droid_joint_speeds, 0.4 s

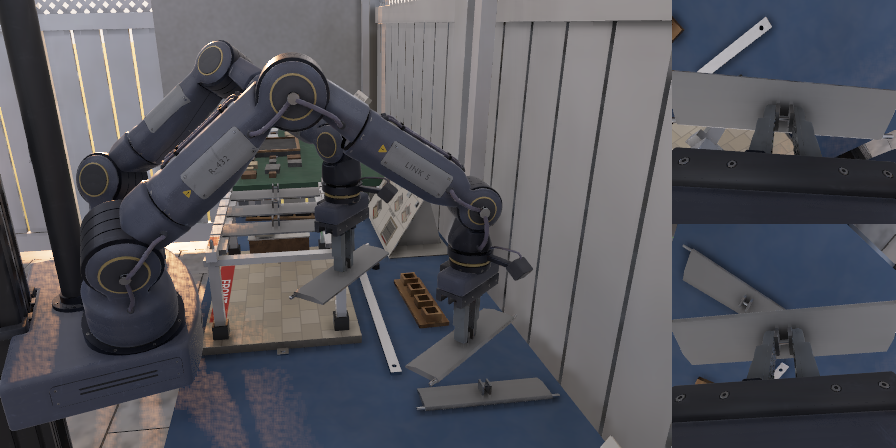R joints 2 46 -24 73 -2 56 51, 558 -371 949, 1 0 -100, -93 -38 -1, 17. L joints -37 60 19 70 -31 71 8, 428 -173 1018, 0 0 -100, -83 -56 0, 17. Torso joints 577. Base. Camera 74 -986 1428, 36 86 -35, 92 -39 -2

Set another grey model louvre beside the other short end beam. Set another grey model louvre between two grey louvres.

[-0.43, -0.50, 0.27, 0.48, -0.38, 0.17, -0.78, 1.00, 0.49, -0.62, 0.27, 0.46, -0.06, 0.19, -0.95, 1.00, -0.003, 0.000, 0.000, 0.000]
